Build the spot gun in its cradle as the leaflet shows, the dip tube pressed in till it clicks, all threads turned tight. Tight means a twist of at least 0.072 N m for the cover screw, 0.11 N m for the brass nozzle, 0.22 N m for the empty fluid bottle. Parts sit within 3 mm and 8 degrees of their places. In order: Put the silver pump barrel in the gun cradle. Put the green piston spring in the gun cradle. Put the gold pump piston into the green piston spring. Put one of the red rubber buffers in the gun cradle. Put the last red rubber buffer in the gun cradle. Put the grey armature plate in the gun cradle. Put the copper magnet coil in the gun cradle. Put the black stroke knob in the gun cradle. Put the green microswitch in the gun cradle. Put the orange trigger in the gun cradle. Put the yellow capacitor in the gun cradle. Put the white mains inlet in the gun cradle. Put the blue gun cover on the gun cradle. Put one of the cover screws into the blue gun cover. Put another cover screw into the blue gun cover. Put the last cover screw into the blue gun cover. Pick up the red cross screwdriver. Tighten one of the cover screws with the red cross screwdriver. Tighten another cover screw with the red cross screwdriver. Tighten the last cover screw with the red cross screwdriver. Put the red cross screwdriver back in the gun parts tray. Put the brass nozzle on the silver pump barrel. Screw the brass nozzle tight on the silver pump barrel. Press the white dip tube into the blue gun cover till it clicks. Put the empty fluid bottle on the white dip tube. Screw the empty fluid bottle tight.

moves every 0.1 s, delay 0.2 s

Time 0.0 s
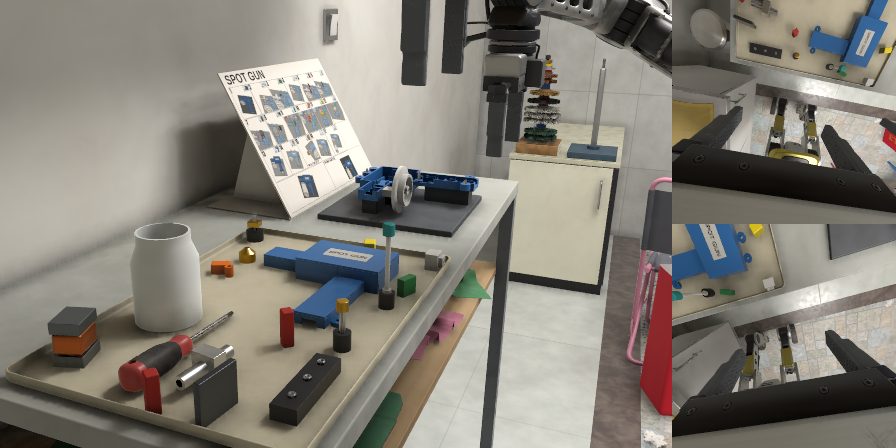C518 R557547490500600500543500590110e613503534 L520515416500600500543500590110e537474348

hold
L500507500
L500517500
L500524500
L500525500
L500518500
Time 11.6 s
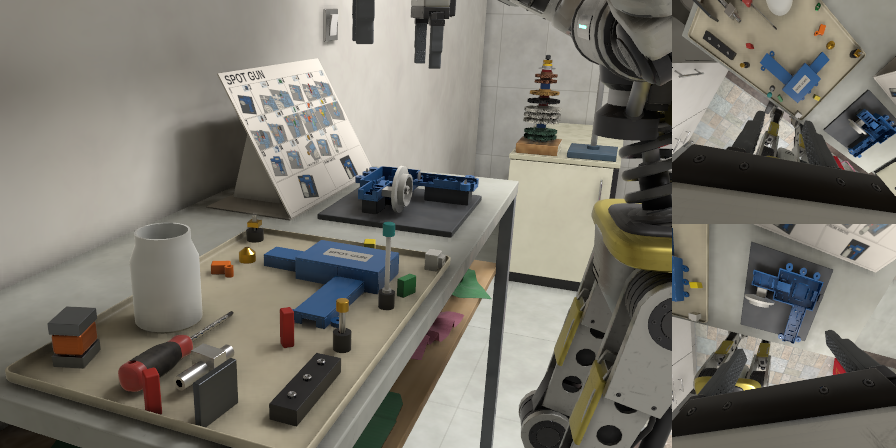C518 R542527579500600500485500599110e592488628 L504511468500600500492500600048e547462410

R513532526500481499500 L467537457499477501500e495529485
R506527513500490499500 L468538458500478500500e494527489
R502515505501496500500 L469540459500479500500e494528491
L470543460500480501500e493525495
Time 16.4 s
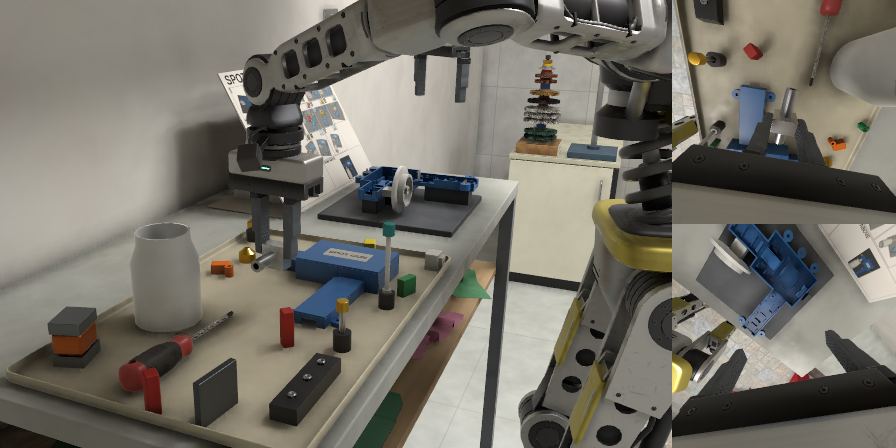C518 R551544596500600500446500584110e611500634 L480575461499600500412500548032e529495412

L521495561
L522496560500499500500
L522496560500499500500
L521496560501498500500e491496546
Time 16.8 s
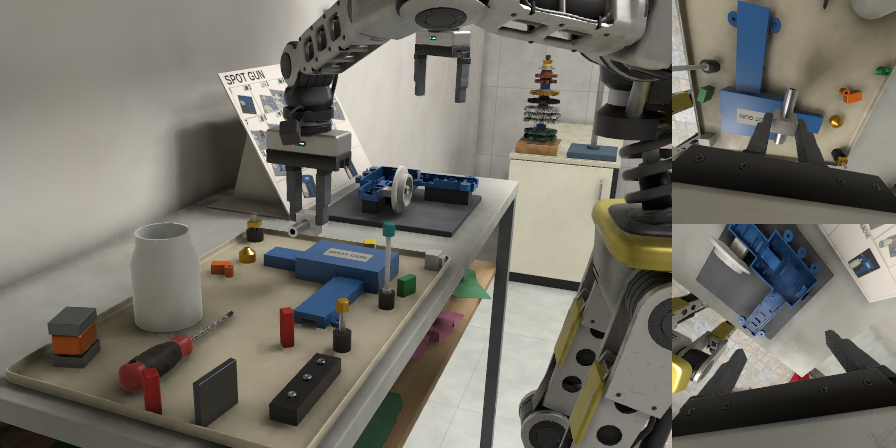C518 R551544596500600500446500584110e611500634 L490573488500600500411500546032e522492426

L521497560e494497549
L521497560500499500500
L521498560500499500500
L521498560
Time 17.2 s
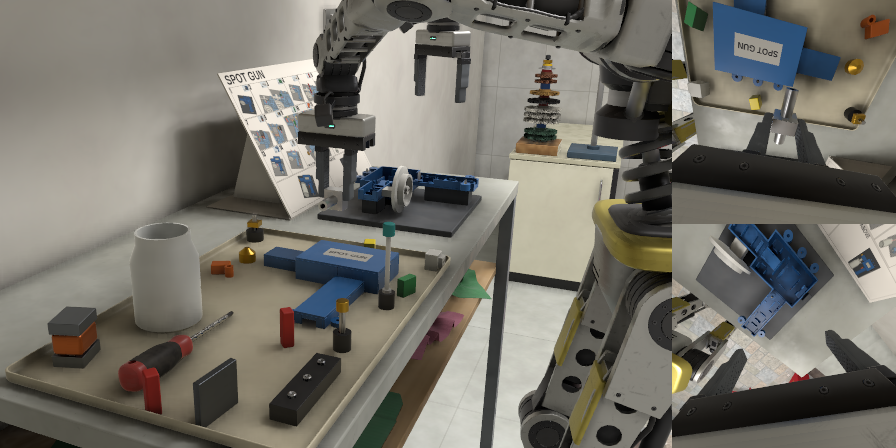C518 R551544596500600500446500584110e611500634 L500572515500600500410500544032e518491447

L521499560501498501500
L521500560
L521501559500499500500
L519502555500499500500
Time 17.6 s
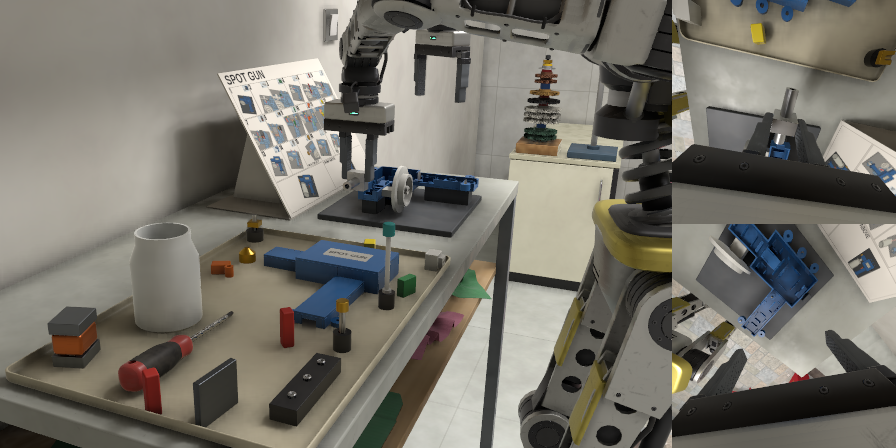C518 R551544596500600500446500584110e611500634 L510571541500600500409500542032e520494470

L514504540
L509504524
R500500499 L504503513501499500500
L502502508
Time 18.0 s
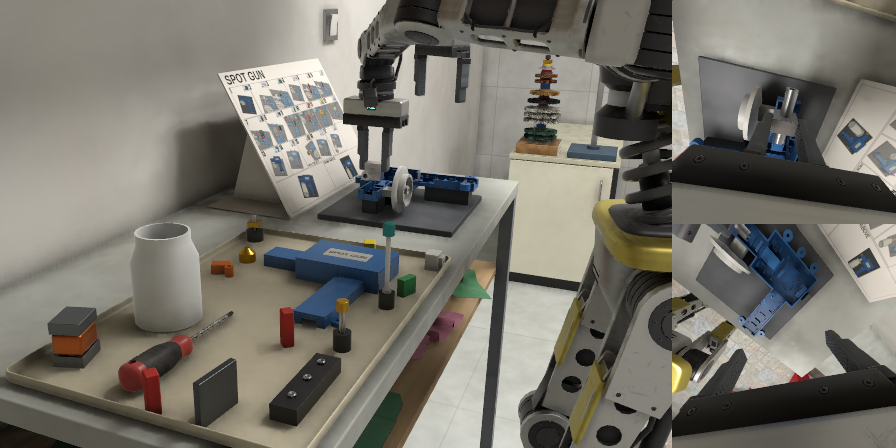C518 R551544596500600500446500584110e611500634 L517572562500600500409500541032e529500492

L501501504
hold
L499500500
hold
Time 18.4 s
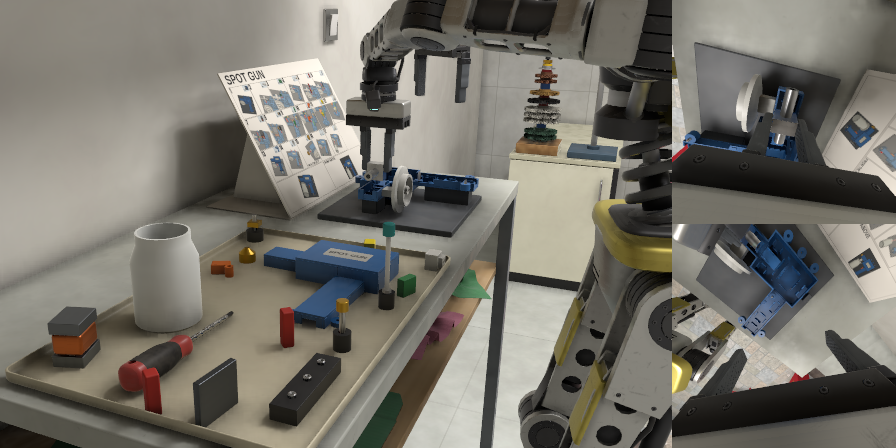C518 R551544596500600500446500584110e611500634 L518573565500600500408500540032e532502496

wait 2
L499500500
L498501499
L498502499
L498503499
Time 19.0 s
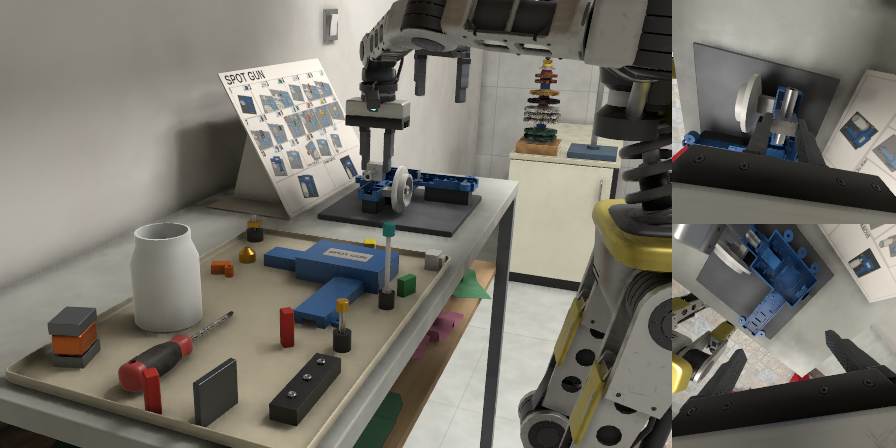C518 R551544596500600500446500584110e611500634 L518574565500600500408500540032e532502496

L498505499
L499507500
L500509500
L501510500
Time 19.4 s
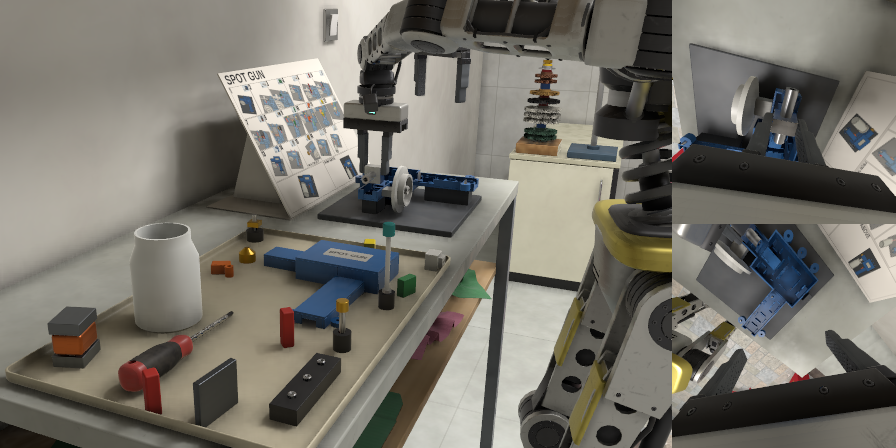C518 R551544596500600500446500584110e611500634 L517575565500600500408500540032e532503496

L500508500
L500506500
L500505500
L500503500499500500510
